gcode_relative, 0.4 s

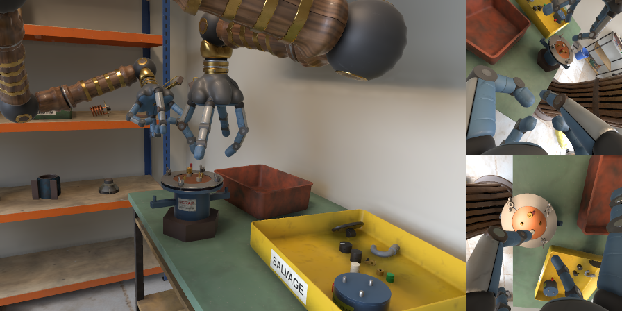R 493 -20 218, 1 -1 -100, 70 -71 1, 63, tips 0 -48 179, 145 0 158, 0 35 179, -146 0 158. L 499 291 219, -11 -76 -65, -10 -64 76, 14, tips 0 0 178, 34 0 132, 0 -34 132, -34 0 132. Base. Camera 16 -762 401, 57 79 -22, 82 -58 4

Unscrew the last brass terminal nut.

T1 G91 G1 X-30.2 Y55.6 Z-3.8 A0.0 B0.2 C-7.3 S32.2
T1 M100 (thumb) 0.0 16.4 -0.9
T1 M100 (middle) 0.0 -7.8 -0.5
T2 G91 G1 X-0.1 Y0.3 Z-0.1 A0.0 B0.0 C0.0 S14.0
